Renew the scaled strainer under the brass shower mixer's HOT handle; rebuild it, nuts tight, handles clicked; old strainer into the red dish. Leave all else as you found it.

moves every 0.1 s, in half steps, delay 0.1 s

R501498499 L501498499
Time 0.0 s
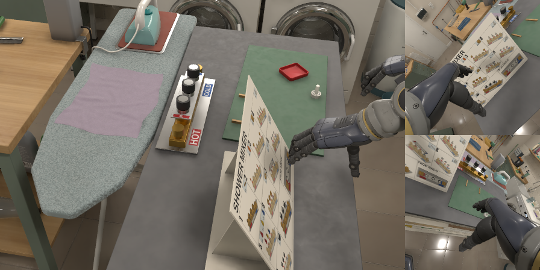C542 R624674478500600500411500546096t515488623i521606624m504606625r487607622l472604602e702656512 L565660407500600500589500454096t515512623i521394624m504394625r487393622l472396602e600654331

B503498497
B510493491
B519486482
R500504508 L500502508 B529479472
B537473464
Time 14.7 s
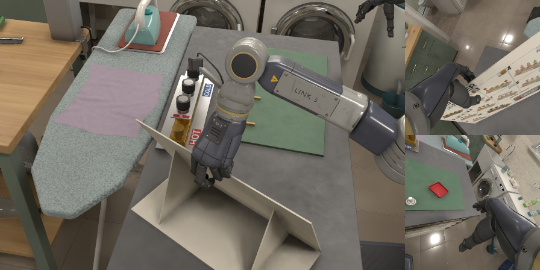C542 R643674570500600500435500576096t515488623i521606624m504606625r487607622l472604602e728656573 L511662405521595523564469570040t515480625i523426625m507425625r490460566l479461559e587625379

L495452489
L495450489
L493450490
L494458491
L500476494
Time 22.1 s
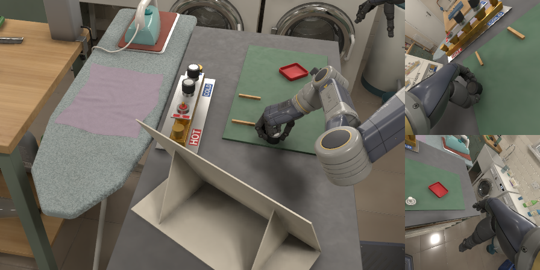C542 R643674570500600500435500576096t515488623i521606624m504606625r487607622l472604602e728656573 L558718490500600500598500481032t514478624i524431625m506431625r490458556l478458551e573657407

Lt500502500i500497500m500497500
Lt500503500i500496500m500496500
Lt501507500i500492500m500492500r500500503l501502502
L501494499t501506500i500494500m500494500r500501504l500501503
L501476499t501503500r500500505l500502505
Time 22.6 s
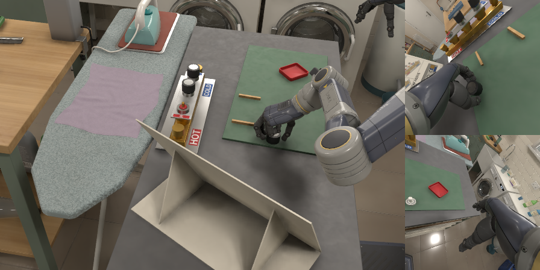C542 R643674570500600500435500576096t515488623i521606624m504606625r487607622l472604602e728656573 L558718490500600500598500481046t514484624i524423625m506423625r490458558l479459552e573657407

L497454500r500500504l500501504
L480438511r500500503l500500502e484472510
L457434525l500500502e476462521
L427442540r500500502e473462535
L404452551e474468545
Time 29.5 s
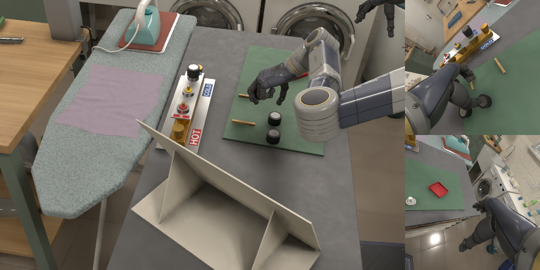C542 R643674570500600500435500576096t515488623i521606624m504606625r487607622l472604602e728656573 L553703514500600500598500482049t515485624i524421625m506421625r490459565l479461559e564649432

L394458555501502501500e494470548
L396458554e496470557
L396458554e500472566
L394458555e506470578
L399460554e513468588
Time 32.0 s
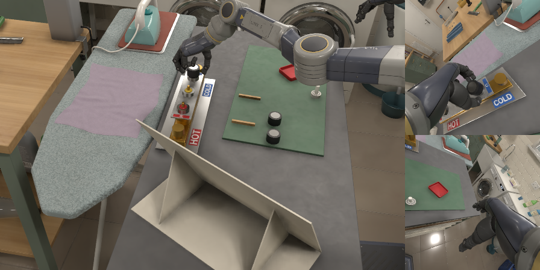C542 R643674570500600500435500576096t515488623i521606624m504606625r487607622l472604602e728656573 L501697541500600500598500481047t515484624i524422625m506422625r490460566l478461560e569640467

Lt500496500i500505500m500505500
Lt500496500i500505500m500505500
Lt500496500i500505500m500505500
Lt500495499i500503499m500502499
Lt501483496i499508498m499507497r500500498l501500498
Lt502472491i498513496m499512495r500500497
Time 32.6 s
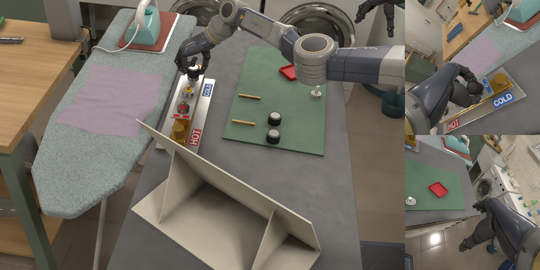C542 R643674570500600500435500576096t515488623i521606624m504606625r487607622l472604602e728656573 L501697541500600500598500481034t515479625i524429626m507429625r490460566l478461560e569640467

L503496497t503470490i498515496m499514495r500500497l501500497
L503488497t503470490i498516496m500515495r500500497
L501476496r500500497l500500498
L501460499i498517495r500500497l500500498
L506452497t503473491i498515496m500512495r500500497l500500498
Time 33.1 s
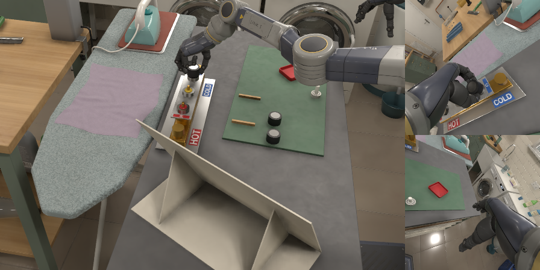C542 R643674570500600500435500576096t515488623i521606624m504606625r487607622l472604602e728656573 L501696541500600500598500481031t515476624i524430625m506431625r490460561l479460556e568640467

L516454496t503476493i499513497m500510496r500499497l500499498e493474496
L531462492t503479494i499511497m500509497l500499498
L561494485r500499498l500499498
L591526479t502476493i498513497m500511497l500499498
L612546475t502473491i498515496m500512496r499499499
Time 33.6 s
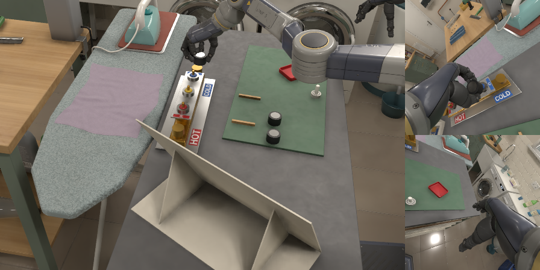C542 R643674570500600500435500576096t515488623i521606624m504606625r487607622l472604602e728656573 L508687540499600500598501481031t516477624i524430625m506431625r490459557l478459552e565636460

L623550475t503470490i497516496m499514495l500499499e495534460
L629552475r500498499e500534472
L631554474e505536482
L631554474e509538492
L626554475e511538503
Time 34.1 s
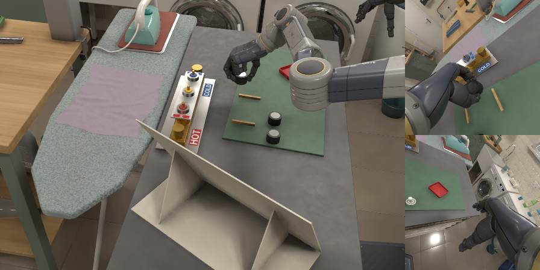C542 R643674570500600500435500576096t515488623i521606624m504606625r487607622l472604602e728656573 L541700533499600500598501481031t516476624i523430625m505431625r490457556l478458551e564645449

L606556480
L581558486
L547550491t502472491i499515496m500512496
L518538493499500499500t501479494i499512497m501508497
L504522496
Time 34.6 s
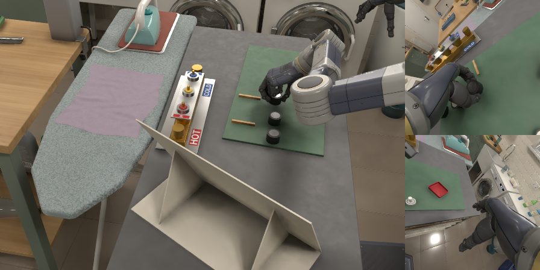C542 R643674570500600500435500576096t515488623i521606624m504606625r487607622l472604602e728656573 L566715529499600500598501481031t516476624i523430625m505431625r490457556l478458551e567655449

hold
Lt501479494m500509497
hold
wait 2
Lt500488498i499507499m500505499
Lt500499500i500501500m500501500
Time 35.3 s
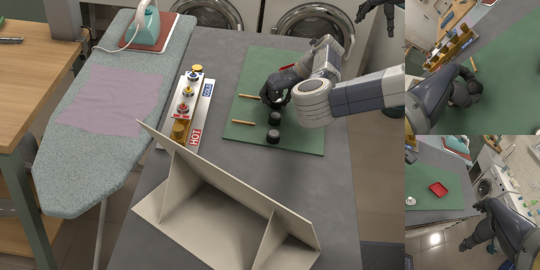C542 R643674570500600500435500576096t515488623i521606624m504606625r487607622l472604602e728656573 L566718529500600500598500481031t515477624i524430625m506431625r490457556l478458551e568657449

Lt500501500i500499500m500499500
Lt500502500i500497500m500497500
Lt500503500i500496500m500496500
Lt500506500i500493500m500493500r500501502l500501501
Lt500514500i500487500m500486500r500502504l501502503
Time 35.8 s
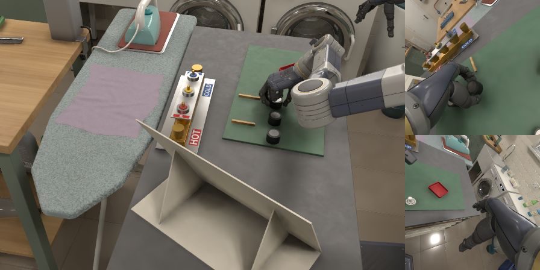C542 R643674570500600500435500576096t515488623i521606624m504606625r487607622l472604602e728656573 L566718529500600500598500481039t515481624i524426626m506427625r490457556l478458551e568657449

L500494500t500513500i500487500m500486500r500501503l501502506
L500474500r500501506l500501503e494484506
L494450497l500500502e489472500
L469436494r500501505l500500502e486468488
L438436491r500500502e485466479
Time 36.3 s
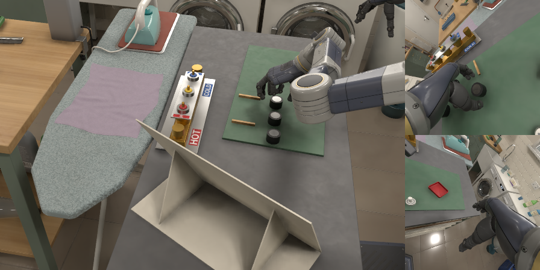C542 R643674570500600500435500576096t515488623i521606624m504606625r487607622l472604602e728656573 L565711529500600500598500481068t515494624i524412626m506412625r490459563l478460556e567654449

L404446487501500501500r500500502l500500502e485466470
L381456487e486466469
L372462485500500503500l500500501e489468474
L370462484501500504500e492472483
L373460484l501501501e493472490
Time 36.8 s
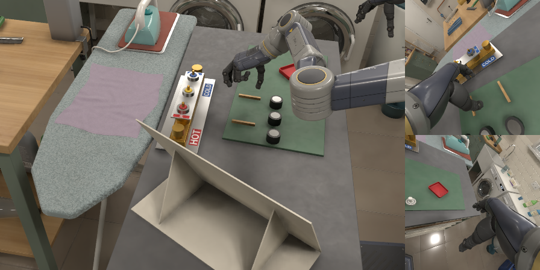C542 R643674570500600500435500576096t515488623i521606624m504606625r487607622l472604602e728656573 L535698526499600500598501481068t515495624i524412626m506411625r490460566l478460559e563644442

L373460484501500504500
L376462484
L387472487501500504500
L418502490
L451534495e505512523
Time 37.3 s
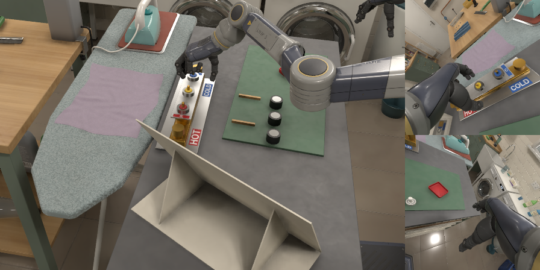C542 R643674570500600500435500576096t515488623i521606624m504606625r487607622l472604602e728656573 L502689522496600500598504481068t515495624i524412626m506411625r491460566l479461559e562639442

L479560498e507522518
L497568497e507530513
L504556499
L504538499
L504520499
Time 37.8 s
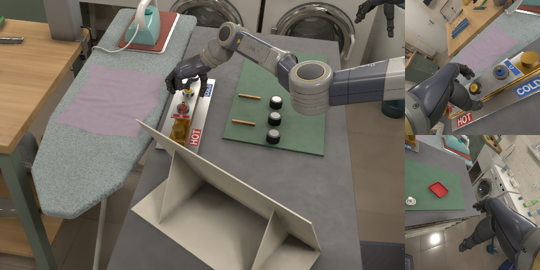C542 R643674570500600500435500576096t515488623i521606624m504606625r487607622l472604602e728656573 L497704521496600501598504481068t515495624i524412626m506411625r491460566l479461559e563644446

L503504500
hold
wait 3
Lt500495500i500504500m500505500
L504498499
Lt500495500m500505500
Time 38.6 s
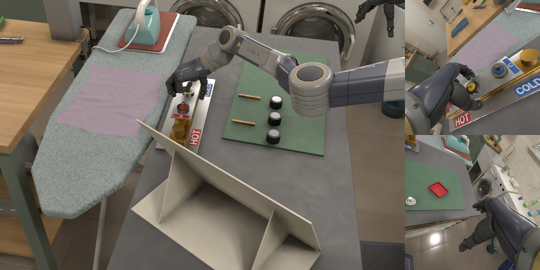C542 R643674570500600500435500576096t515488623i521606624m504606625r487607622l472604602e728656573 L497705521496600501598504481063t515492624i524414626m506414626r491460566l479461559e564646446

Lt500496500i500504500m500505500
Lt500496500i500504500m500505500
Lt500501500i500504500m500505500
Li500501500m500500499
Lt500495500m500502500
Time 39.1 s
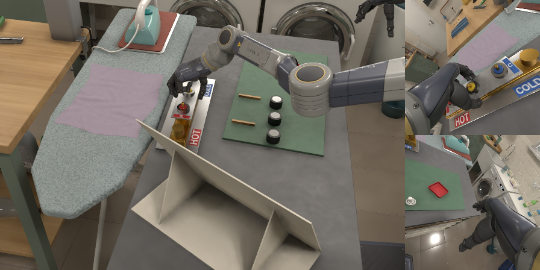C542 R643674570500600500435500576096t515488623i521606624m504606625r487607622l472604602e728656573 L497705521496600501598504481056t515490624i524419626m506419626r490460566l479461559e564646446

Lt500489499i499502499m500503499r500500497l500499498
Lt501486499i499505499m500506499l501500497
Lt501489499r500500497l501500497
Lt500488499i500507500m500508499r499500497l500500498
Ll500500498
Lr500500497l500500498
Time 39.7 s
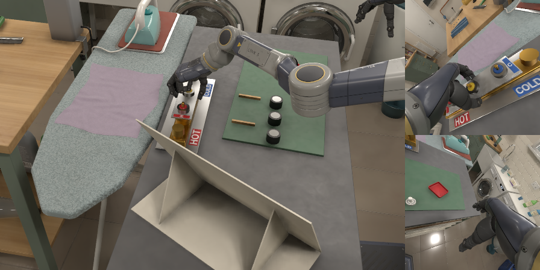C542 R643674570500600500435500576096t515488623i521606624m504606625r487607622l472604602e728656573 L497706521496600501598504481053t515487624i524420625m507420626r490460561l479461555e564646446

hold
Lm500507499r500499497l500499498
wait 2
Lr500499498l500499498
hold
L503494500
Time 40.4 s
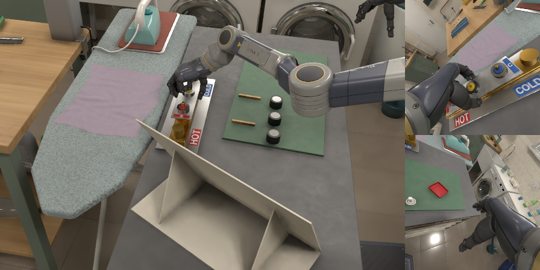C542 R643674570500600500435500576096t515488623i521606624m504606625r487607622l472604602e728656573 L497706521496600501598504481053t515487624i524420626m507420626r490458557l478459552e564646446

L503488500r499499499l500499499
L501482499
L503480497
L503480497
L501478499
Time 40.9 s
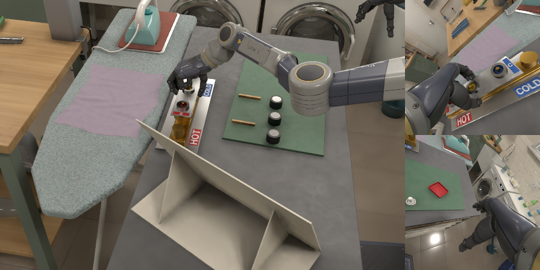C542 R643674570500600500435500576096t515488623i521606624m504606625r487607622l472604602e728656573 L498703521496600501598504481053t515487624i524420626m507420626r489458556l478458551e563645446

L501482499
hold
hold
hold
L504494499
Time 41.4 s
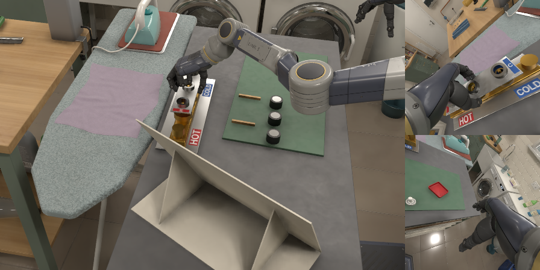C542 R643674570500600500435500576096t515488623i521606624m504606625r487607622l472604602e728656573 L497700521496600501598504481053t515487624i524420626m507420626r489458556l478458551e563643445

L507474499
L516452496
L545454489e493480473
L580468481e494486459
L608484476e498500452
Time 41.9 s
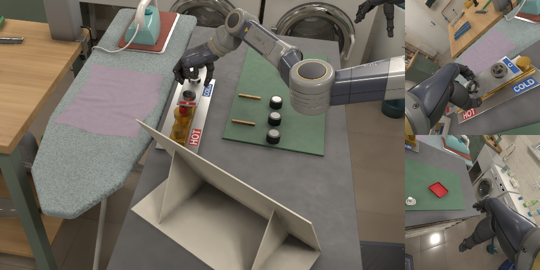C542 R643674570500600500435500576096t515488623i521606624m504606625r487607622l472604602e728656573 L504693520496600501598505481053t515487624i524420626m507420626r489458556l478458551e562641442

L625494474t502488499m499507498r500499500e501506455
L633500474e503510463
L633500474e503508475
L633500474e503508486
L631502474e504516499
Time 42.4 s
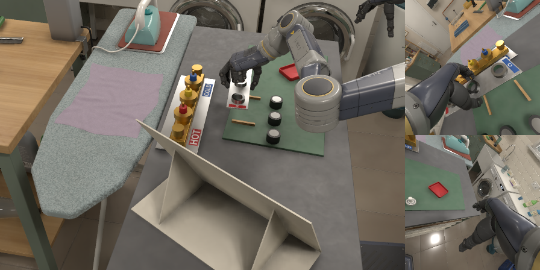C542 R643674570500600500435500576096t515488623i521606624m504606625r487607622l472604602e728656573 L538691514495600501598505481053t516488624i524420626m506420625r490457556l478458550e562642429

L618510475499498499500t499488499m500506499e503518506
L599522479e504522516
L562544490e505528511
L527566496e508532506
L509576497e510534502
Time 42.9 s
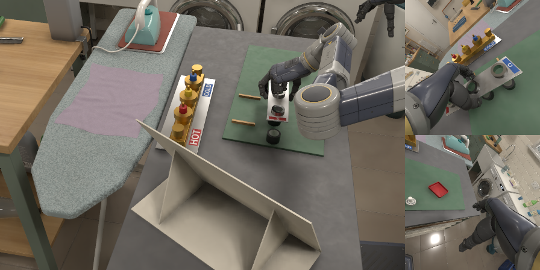C542 R643674570500600500435500576096t515488623i521606624m504606625r487607622l472604602e728656573 L562699509495600501598505482053t515488624i524420626m506420625r490457556l478458550e564647429

L503572497e510532499
L503554497e508524500
L503536497e507516502
L503518500
hold
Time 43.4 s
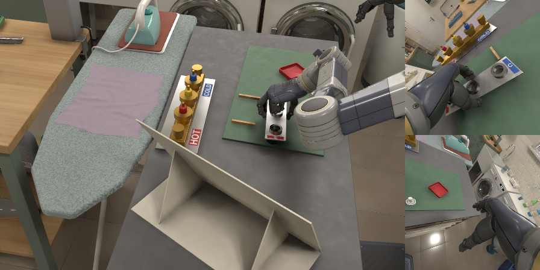C542 R643674570500600500435500576096t515488623i521606624m504606625r487607622l472604602e728656573 L563714509496600500598504482053t515488624i524420626m506420625r490457556l478458550e566654429

L501498499
hold
Lt500491499i500504499m500505499
Lt500497500i500501500m500502500
Lt500501500i500499500m500499500
Lt500502500i500498500m500498500
Lt500503500i500497500m500497500
Lt500504500i500496500m500496500
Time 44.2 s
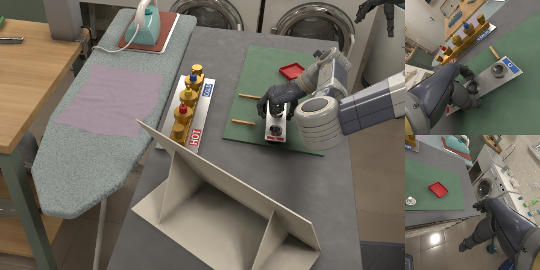C542 R643674570500600500435500576096t515488623i521606624m504606625r487607622l472604602e728656573 L563715509496600501598504482057t515490624i524418625m506418626r490457556l478458550e566655429

L501496499i500495500m500495500r500502503l501502504
L501474499r500501503l500501503
L496450499500502500500r500502506l501502505
L476440495500510500500r500501504l500501503
L449438494500520500500e488448459
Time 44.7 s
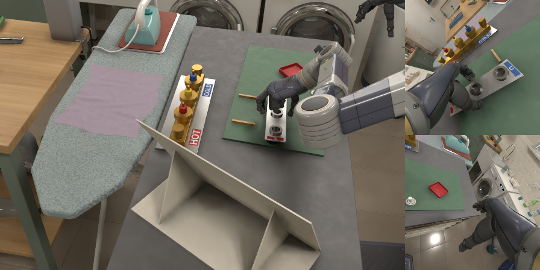C542 R643674570500600500435500576096t515488623i521606624m504606625r487607622l472604602e728656573 L562709509496600501598504481066t515494624i524413625m506413626r490459560l478460554e566653429

L412450490500534497500r500500502l500500502
L383466485499546496500r500500502
L372474482500552497500r500500502l501500502e510458435
L370474484501552499500r500500502l501500502e506460458
L379474487500548500500e500462483
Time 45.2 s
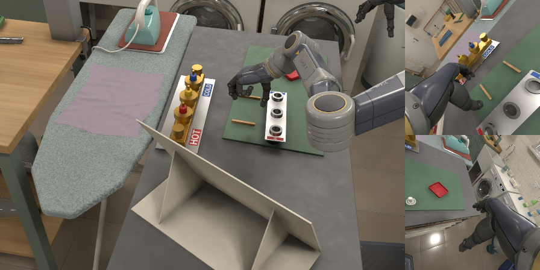C542 R643674570500600500435500576096t515488623i521606624m504606625r487607622l472604602e728656573 L537698506498600500586501449066t515494624i524413625m506413626r490459564l478461558e565640413

L388474488500542500500e496476504
L395474490500540500500e493502524
L397476488500540500500e491514539
L404484487500538500500
L425510492500532500500
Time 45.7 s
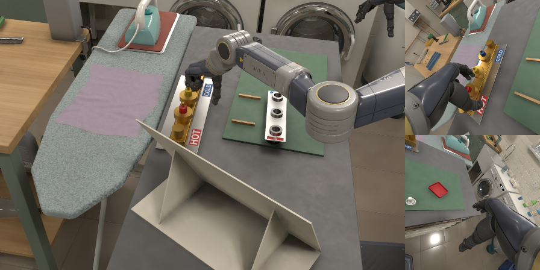C542 R643674570500600500435500576096t515488623i521606624m504606625r487607622l472604602e728656573 L506691503500600500559500419066t515494624i524413625m506413626r490459566l479461559e564636416

L451540495500522500500
L476560495500512503500
L496566496
L503556497
L503540497
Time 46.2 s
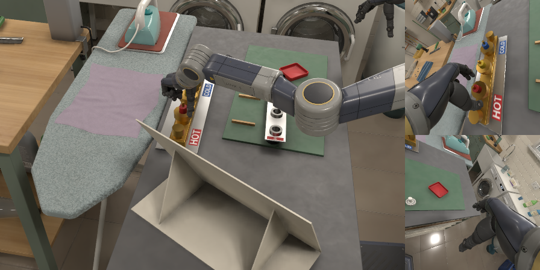C542 R643674570500600500435500576096t515488623i521606624m504606625r487607622l472604602e728656573 L494702502500600500543500410066t515494624i524413625m506413626r490459566l479461559e563645428

L501520499
hold
hold
L504496499
hold
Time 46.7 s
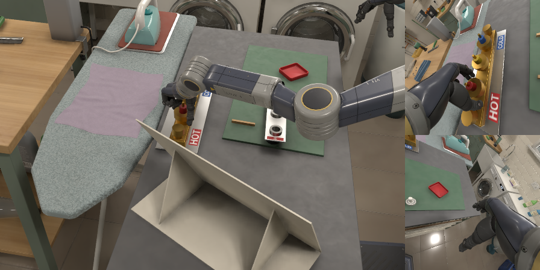C542 R643674570500600500435500576096t515488623i521606624m504606625r487607622l472604602e728656573 L494708502500600500544500410066t515494624i524413625m506413626r490459566l479461559e564648430

hold
hold
L503498500
L503498503
hold
hold
